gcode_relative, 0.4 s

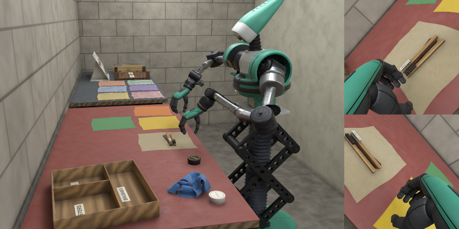R 384 -201 108, 0 0 -100, 95 31 0, 33, tips 15 23 124, 21 71 125, 4 71 125, -13 72 122, -28 73 109. L 388 93 82, 1 0 -100, -97 25 -1, 38, tips 15 -20 125, 21 -73 126, 4 -73 126, -12 -74 122, -28 -77 109. Base. Camera 742 1686 641, -16 -95 -28, -99 16 0

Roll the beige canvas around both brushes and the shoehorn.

T1 G91 G1 X9.7 Y31.2 Z-8.9 A0.5 B-0.4 C-1.3 S33.1
T2 G91 G1 X-2.5 Y-0.4 Z-10.2 A0.0 B0.0 C0.0 S30.9
T2 M100 (thumb) -0.1 0.8 0.1
T2 M100 (index) 0.0 2.9 0.0
T2 M100 (middle) 0.0 3.1 0.0
T2 M100 (ring) 0.0 4.1 0.0
